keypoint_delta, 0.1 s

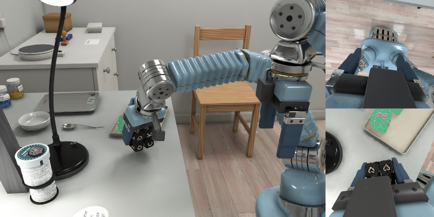R -72 425 685, -26 88 39, 84 0 55, 62. L 217 293 470, 0 100 0, 0 0 100, 94. Camera 482, 0 45 90, 100 0 0

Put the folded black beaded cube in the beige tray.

R504490519501499492485499498 L500500500500500500500500500
